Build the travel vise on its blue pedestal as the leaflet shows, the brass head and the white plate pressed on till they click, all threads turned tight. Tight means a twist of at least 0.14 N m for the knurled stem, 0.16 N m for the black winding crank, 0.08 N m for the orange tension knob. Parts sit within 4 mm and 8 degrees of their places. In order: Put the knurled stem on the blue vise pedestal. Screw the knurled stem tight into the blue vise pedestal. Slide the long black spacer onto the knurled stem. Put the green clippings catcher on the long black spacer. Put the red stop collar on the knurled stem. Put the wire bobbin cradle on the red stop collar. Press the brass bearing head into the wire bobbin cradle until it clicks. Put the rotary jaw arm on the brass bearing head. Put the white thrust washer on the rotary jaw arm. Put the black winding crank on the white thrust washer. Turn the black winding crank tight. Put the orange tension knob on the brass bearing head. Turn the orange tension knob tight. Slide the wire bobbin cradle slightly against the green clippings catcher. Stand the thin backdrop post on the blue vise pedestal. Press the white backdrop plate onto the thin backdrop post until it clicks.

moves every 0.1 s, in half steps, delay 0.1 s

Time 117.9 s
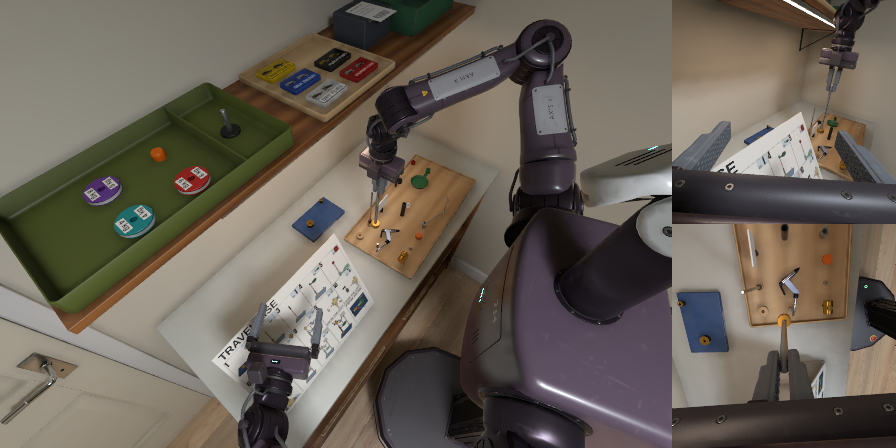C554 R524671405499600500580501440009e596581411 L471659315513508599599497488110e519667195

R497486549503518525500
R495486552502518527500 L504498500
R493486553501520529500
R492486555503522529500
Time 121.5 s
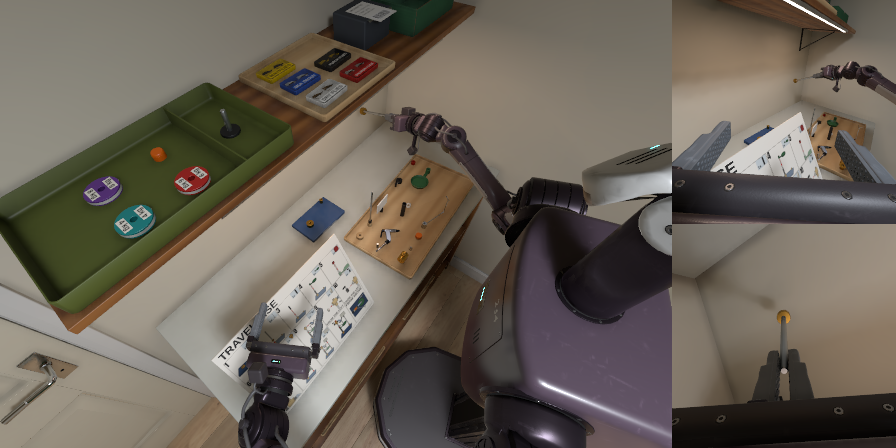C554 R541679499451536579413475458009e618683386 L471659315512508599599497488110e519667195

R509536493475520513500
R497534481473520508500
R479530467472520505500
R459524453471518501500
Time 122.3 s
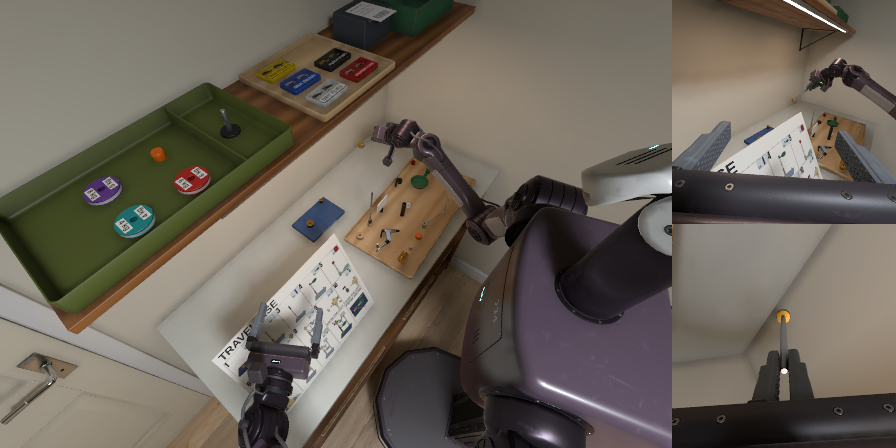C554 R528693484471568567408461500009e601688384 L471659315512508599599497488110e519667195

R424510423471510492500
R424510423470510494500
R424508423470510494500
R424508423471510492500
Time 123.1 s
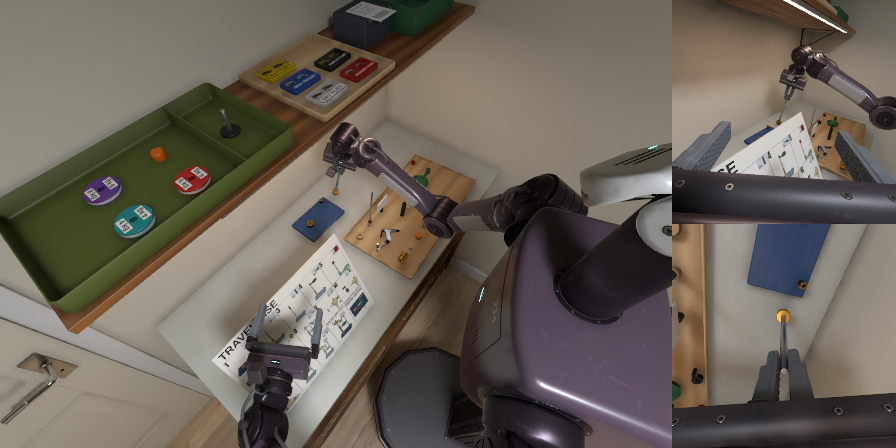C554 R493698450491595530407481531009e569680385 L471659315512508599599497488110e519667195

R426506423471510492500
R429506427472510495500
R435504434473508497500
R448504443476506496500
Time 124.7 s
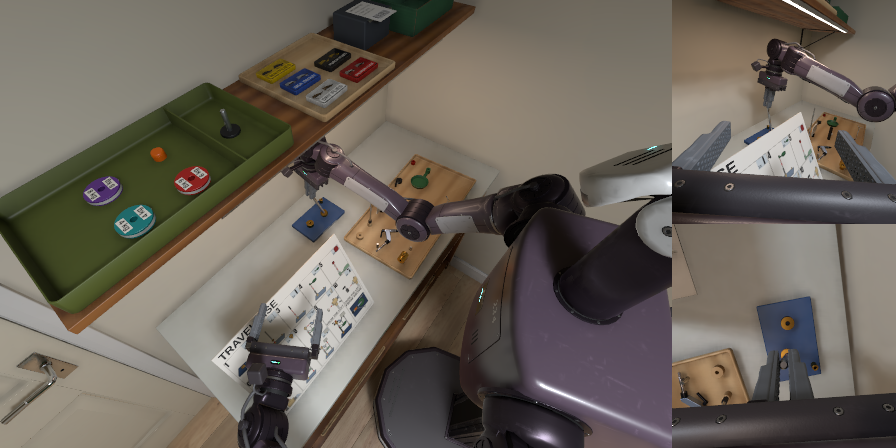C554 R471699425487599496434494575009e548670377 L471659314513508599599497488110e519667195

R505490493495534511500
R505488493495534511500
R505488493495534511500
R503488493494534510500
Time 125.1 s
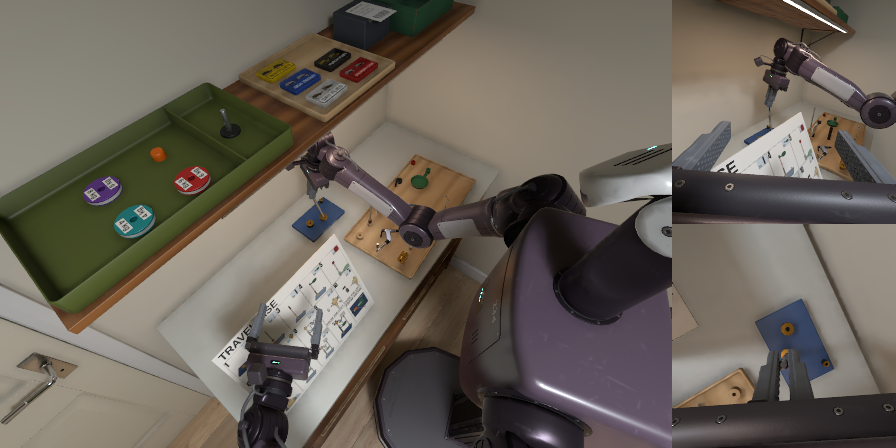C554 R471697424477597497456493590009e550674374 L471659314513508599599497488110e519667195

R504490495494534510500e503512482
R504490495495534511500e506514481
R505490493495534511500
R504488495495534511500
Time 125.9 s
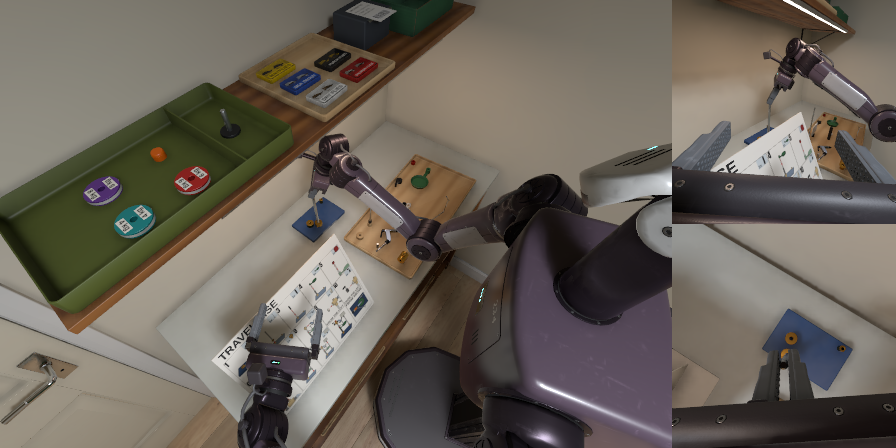C554 R472693422461592505508498600009e555680368 L471659314513508599599497488110e519667195

R503494497498516506500
hold
hold
hold
R492494510
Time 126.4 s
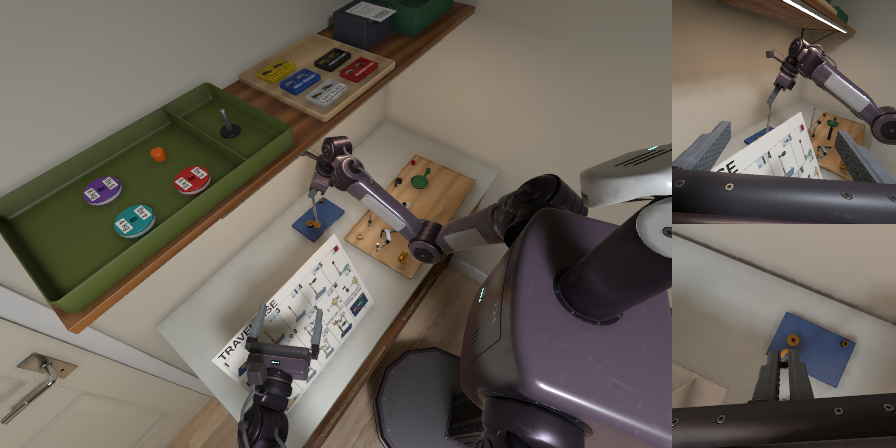C554 R472692421458591507519501598009e556682367 L471659314513508599599497488110e519667195

R480490518501500498500
R472488521
R471490523
R482500518
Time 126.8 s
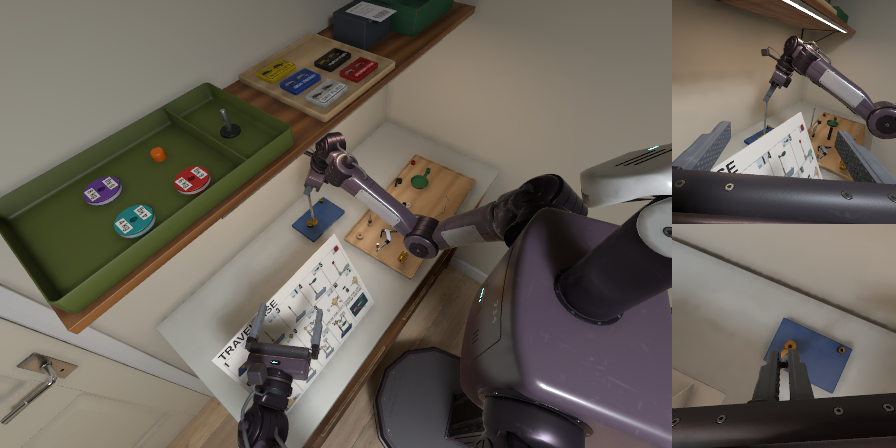C554 R468691424460591507518500598009e552678369 L471659314512508599599497488110e519667195

R495510507
R502514501
R503514499
hold
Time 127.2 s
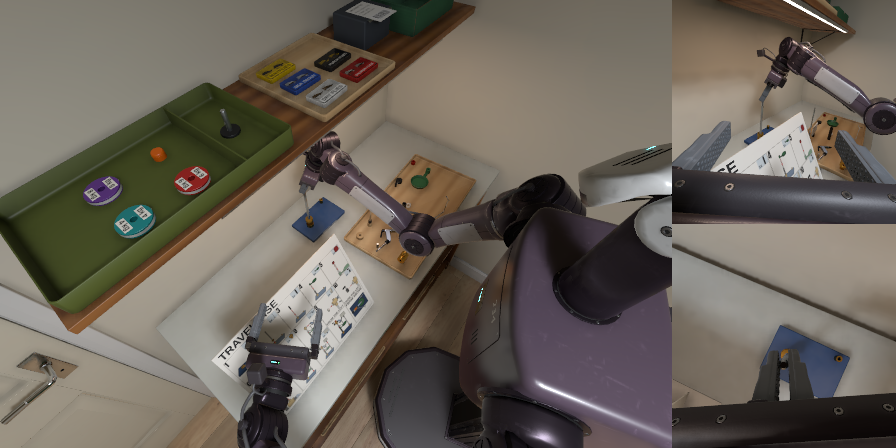C554 R465693427459591507518500598009e550676369 L471659314513508599599497488110e519667195

hold
R504498502
hold
hold
R504498502500508500500
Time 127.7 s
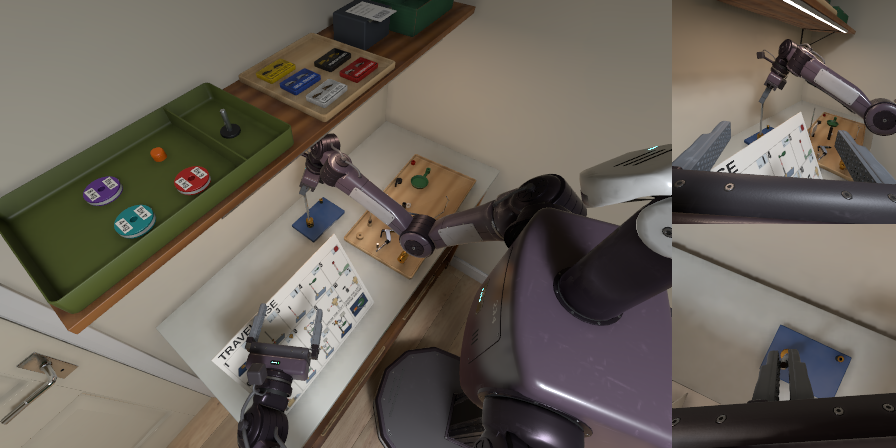C554 R465694426459591507518500598009e550676368 L471659314513508599599497488110e519667195

R504498502500516500500
R504498502500524500500
R503498503500530500500
R503498503500532500500
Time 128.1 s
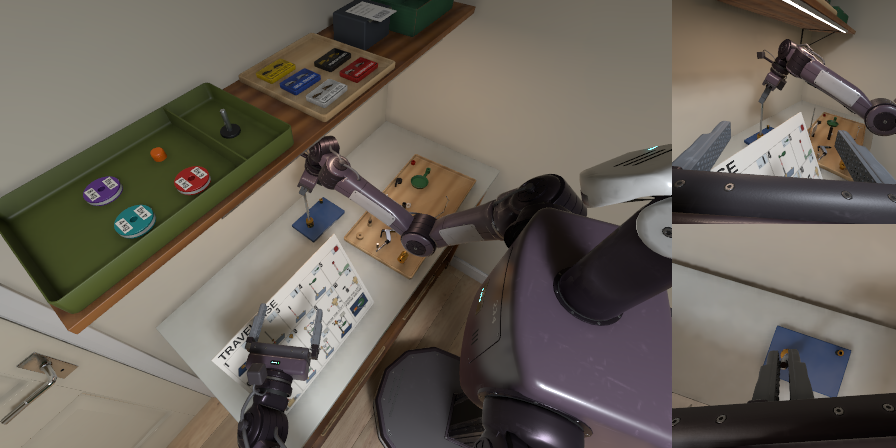C554 R465694427461591513532500595009e551677369 L471659314513508599599497488110e519667195

R504498502500532500500
R504498502500532500500
R503498503500532500500
R503498503500532500500
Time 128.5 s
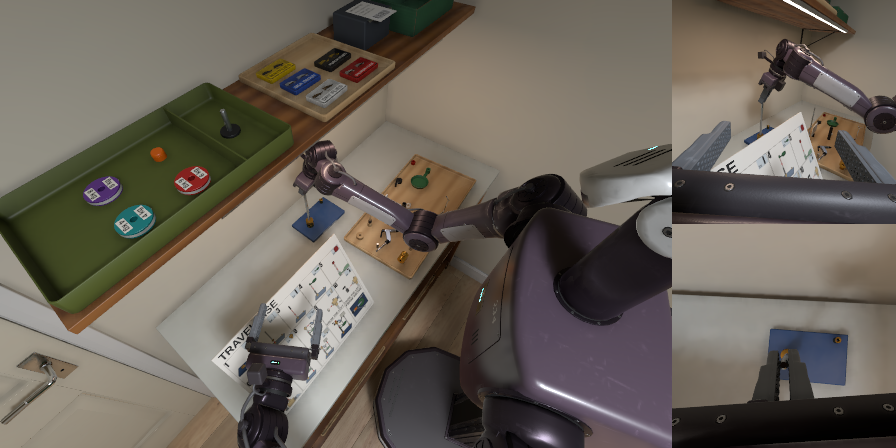C554 R465694427465591522554500584009e553677373 L471659314513508599599497488110e519667195

R503498503500532500500
R504498502500532500500
R503498503500530500500e481476514
R503498503500530500500
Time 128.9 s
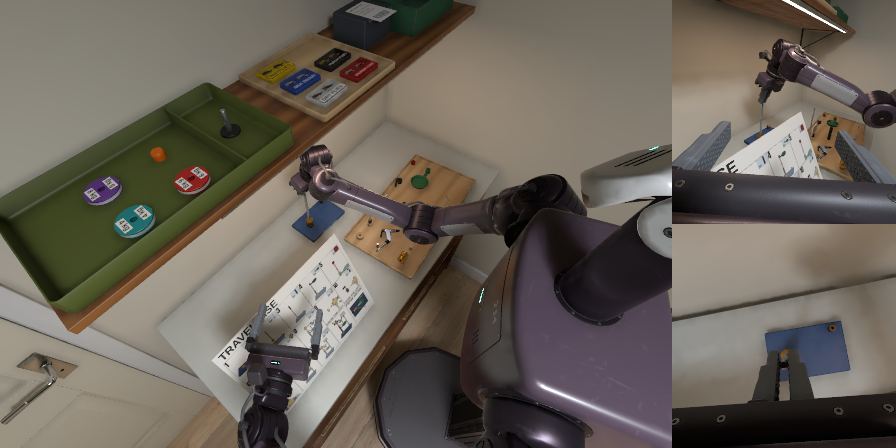C554 R465694427472591530573500568009e552674377 L471659314513508599599497488110e519667195

R503498503500528500521e474472504
R503498503500516500500
hold
hold
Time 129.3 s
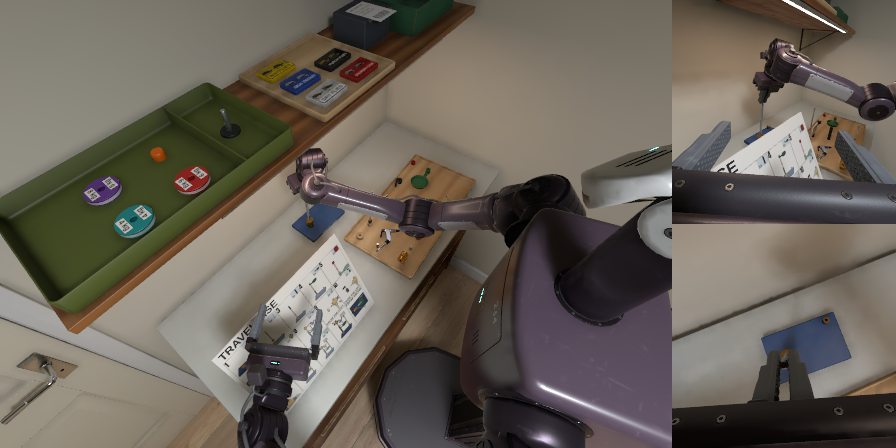C554 R465694427477591534583500555016e549670379 L471659314513508599599497488110e519667195

R503500499
hold
hold
hold
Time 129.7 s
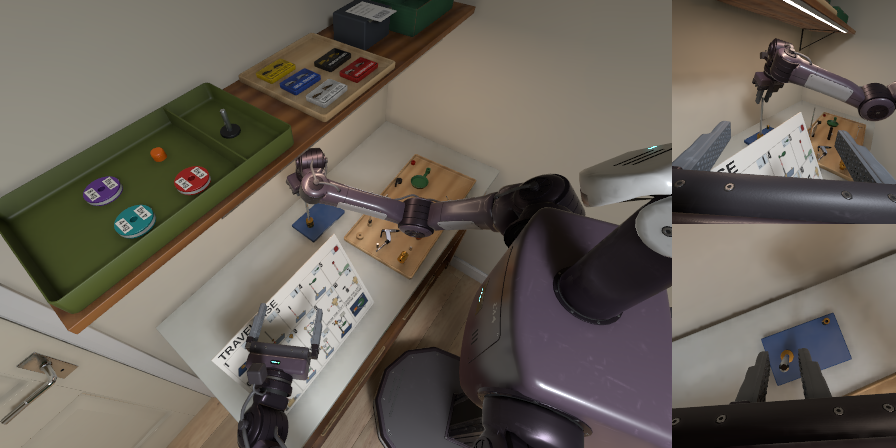C554 R465694428477591534583500556030e549670379 L471659314513508599599497488110e519667195

R504498500
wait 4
R504498500
hold
R504498500
hold
hold
R508478492
R512466486498500499497
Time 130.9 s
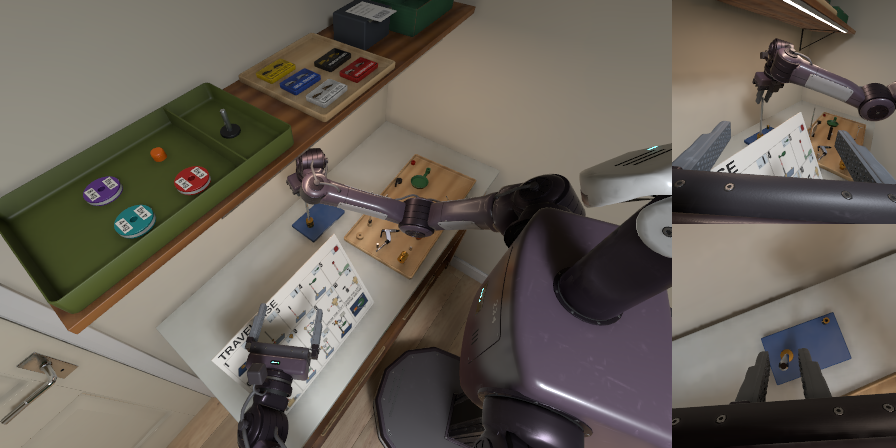C554 R465694427477591534583500556030e549670379 L471659314513508599599497488110e519667195

R517486479488500493500
R522516474476500484500
R522536474471500481500
R519548475469502481496
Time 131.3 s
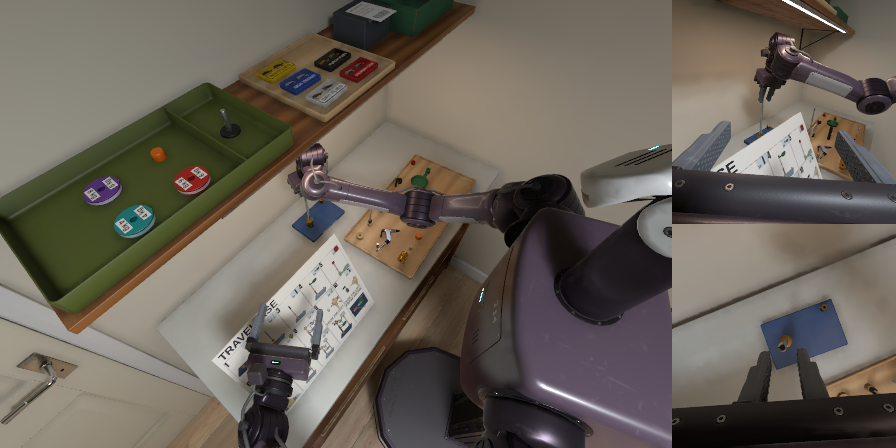C554 R468692423483595526583499556027e550667384 L471659314513508599599497488110e519667195

R516552478471500481500
R512546486475500483500
R504532502481500488500
R492516518492500494500e454452481
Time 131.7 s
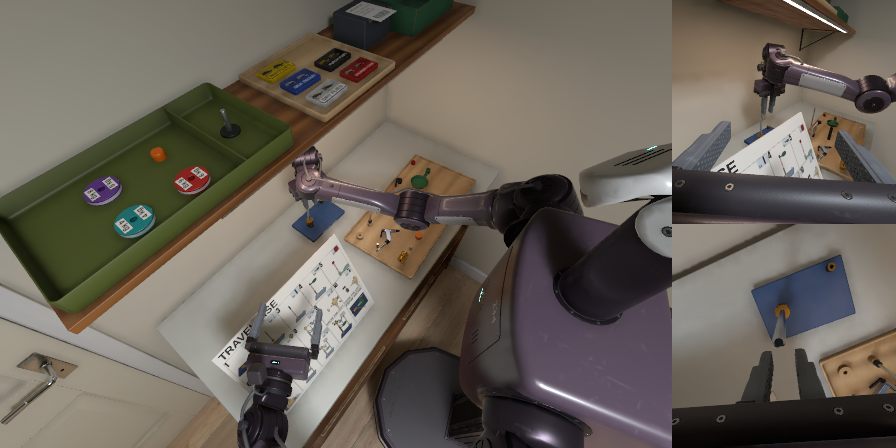C554 R471704419498600505583499555023e545664381 L471659314512508599599497488110e519667195

R488510523496500498500e455446483
R488504523e465450490
R488502523e476456496
R489502521
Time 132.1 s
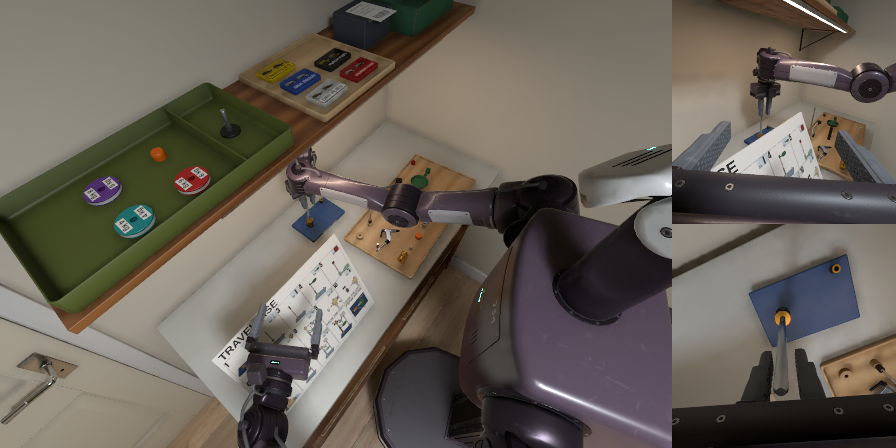C554 R468707423501600499583500555023e537654378 L470659314512508599599497488110e519667195

R496500514
hold
hold
R504498500502500501477
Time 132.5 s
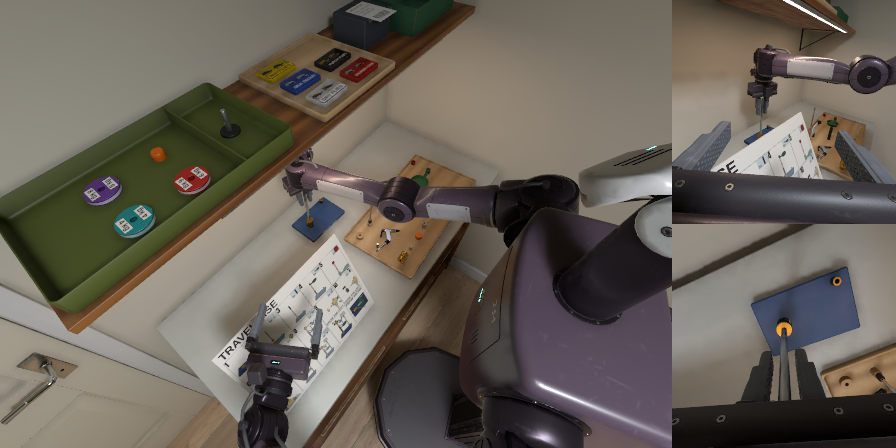C554 R466708427500600500583500555023e535650378 L471659314513508599599497488110e519667195

hold
hold
hold
hold
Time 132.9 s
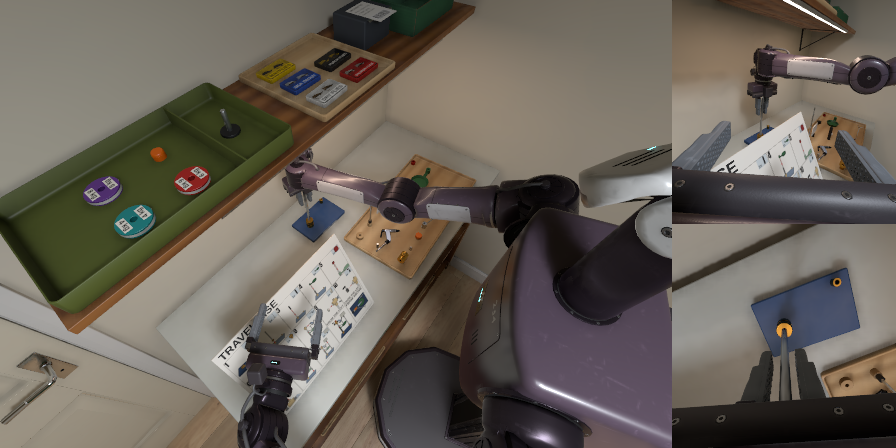C554 R465708427500600500583500555019e535650378 L471659314513508599599497488110e519667195

R507496499
hold
hold
hold
hold
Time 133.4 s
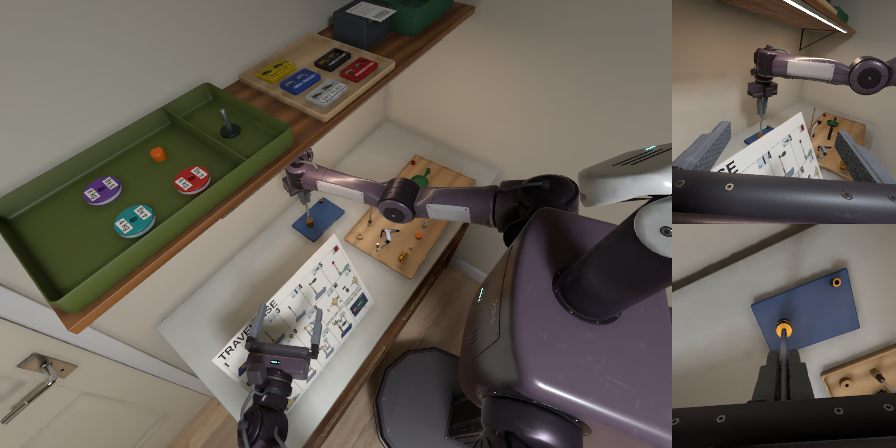C554 R466708427500600500583500555009e535650378 L471659315513508599599497488110e519667195

hold
hold
R508496497
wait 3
R508494497500500500510
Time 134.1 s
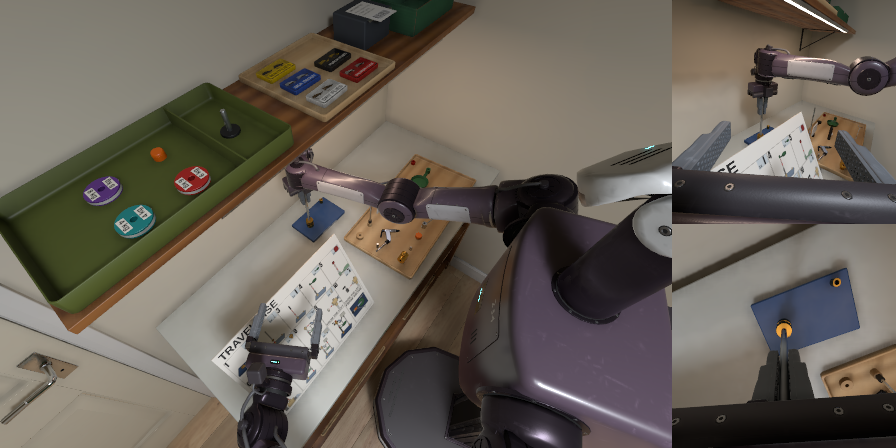C554 R466708427500600500583500555009e535651378 L470659315513508599599497488110e519667195

hold
hold
hold
hold
hold
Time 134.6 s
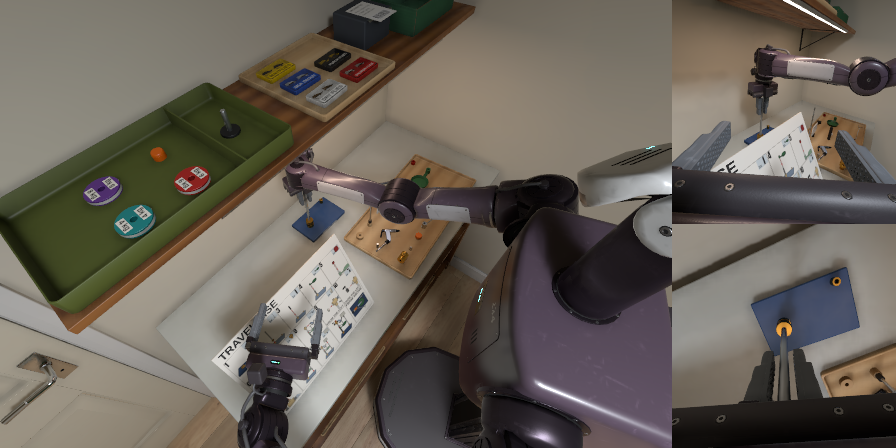C554 R466707426500600500583500555019e535651378 L471659314513508599599497488110e519667195

R504500500498486499500e494486500
R504500500500462500500
R504498500500436500500
R506498500500416500500
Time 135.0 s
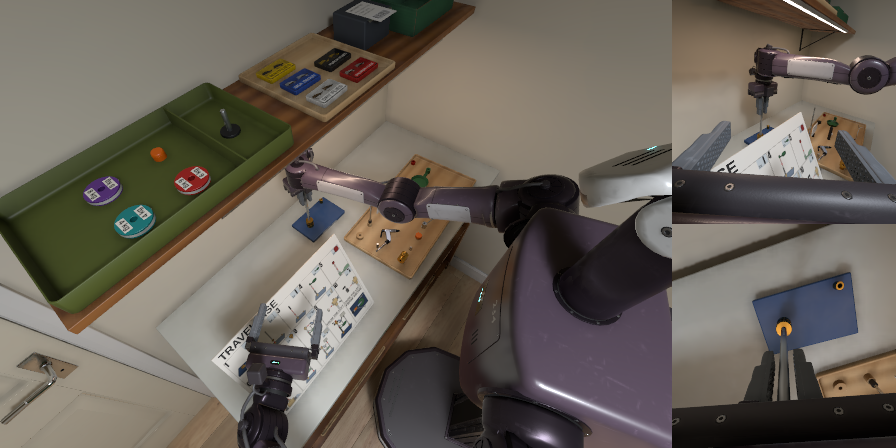C554 R466707426500600500575500566019e535651378 L470659314513508599599497488110e519667195

R507498499500406500500
R506498500500402500500
R504498500500402500500
R504498500499402502500
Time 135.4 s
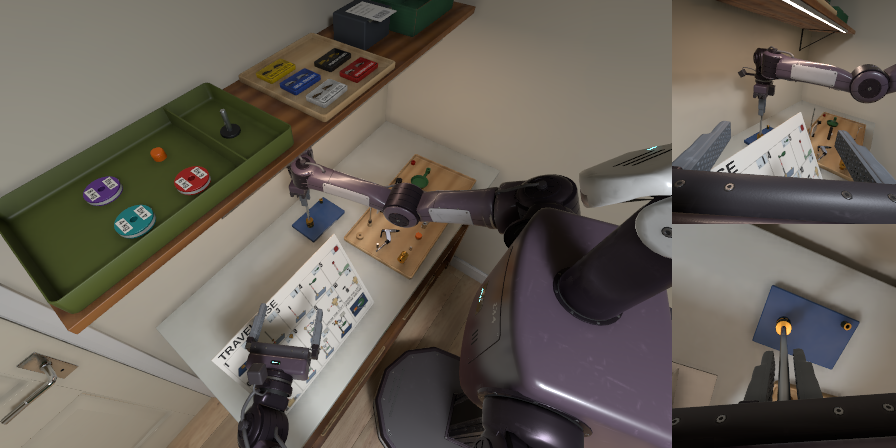C554 R466707426501600500514500599019e539657379 L471659314513508599599497488110e519667195

R504500500499402502500
R504498500500402500500
R504498500500402500500
R504500500500402500500
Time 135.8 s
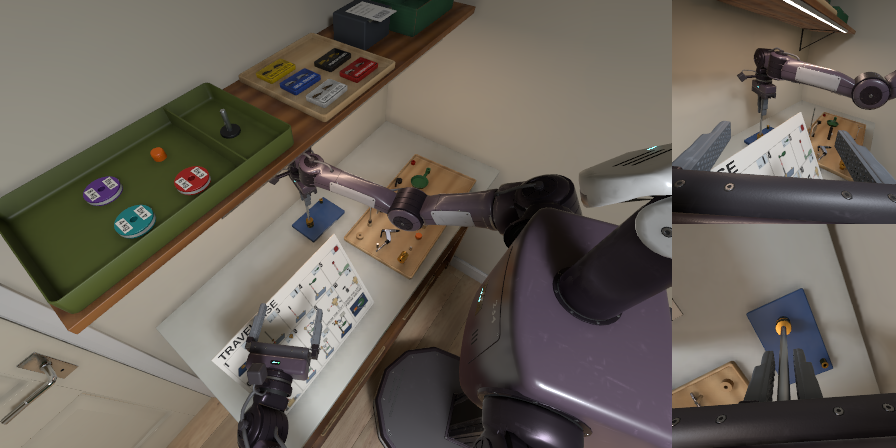C554 R466707426500600500441500581019e542662379 L471659314513508599599497488110e519667195

R503498499500402500500
R503498499499402502500
R504500500498404499500
R504498500498408499500
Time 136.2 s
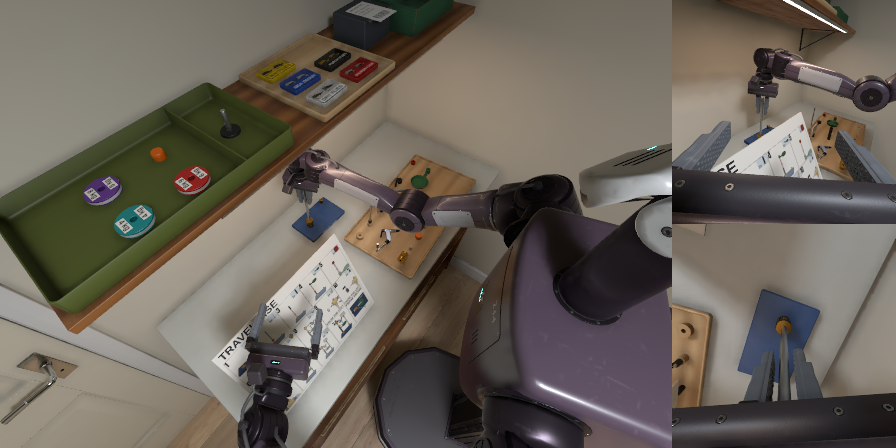C554 R466707426500600500402500517019e544664380 L471659314513508599599497488110e519667195

R503496499500432500500
R503500499500470500500
hold
R504498500
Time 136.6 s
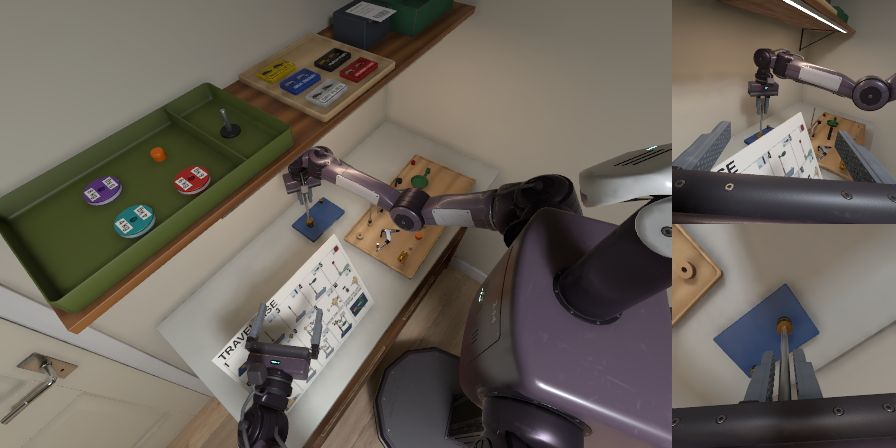C554 R466707426500600500405500468019e544663380 L471659314513508599599497488110e519667195

hold
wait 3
R502500501
hold
hold
